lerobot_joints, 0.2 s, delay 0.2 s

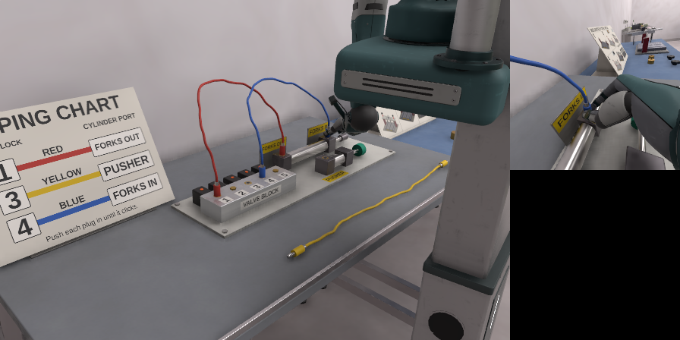R joints 50 83 108 -71 62, 421 -373 917, 77 -9 -63, -9 -100 3, 0, tips 21 36 124, 16 59 126, 7 45 63. Torso joints 900. Base. Camera -218 873 1403, 55 -73 -41, -80 -60 1
{"j1.pos": 50.0, "j2.pos": 82.6, "j3.pos": 107.6, "j4.pos": -70.9, "j5.pos": 62.5, "grip.pos": 0, "thumb_x.pos": 21.3, "thumb_y.pos": 36.4, "thumb_z.pos": 123.7, "index_x.pos": 15.6, "index_y.pos": 58.7, "index_z.pos": 126.1, "middle_x.pos": 6.8, "middle_y.pos": 44.8, "middle_z.pos": 62.8, "t1.pos": 900.0, "forward.pos": 0.0, "left.pos": 0.0, "turn_left.pos": 0.0}

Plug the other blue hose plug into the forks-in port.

{"j1.pos": 49.8, "j2.pos": 81.8, "j3.pos": 108.0, "j4.pos": -70.1, "j5.pos": 62.6, "grip.pos": 0, "thumb_x.pos": 21.6, "thumb_y.pos": 72.2, "thumb_z.pos": 104.2, "index_x.pos": 24.4, "index_y.pos": 19.7, "index_z.pos": 103.2, "middle_x.pos": 6.8, "middle_y.pos": 44.8, "middle_z.pos": 63.2, "t1.pos": 899.9, "forward.pos": 0.1, "left.pos": 0.0, "turn_left.pos": 0.0}
